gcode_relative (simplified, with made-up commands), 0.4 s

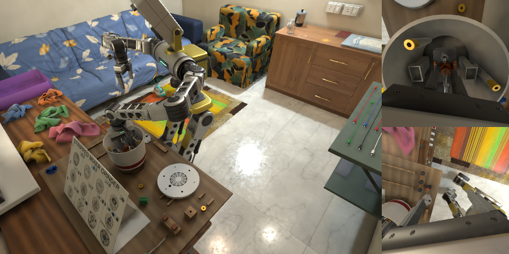R 300 -120 288, 0 0 -100, -71 -70 0, 102. L 454 223 155, -1 -1 -100, 100 0 -1, 28. Base. Camera 546 1040 927, -37 -65 -67, -86 52 -3

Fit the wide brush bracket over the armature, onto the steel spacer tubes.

T2 G91 G1 X-14.4 Y-15.9 Z52.5 A0.4 B0.2 C-7.8 S47.8
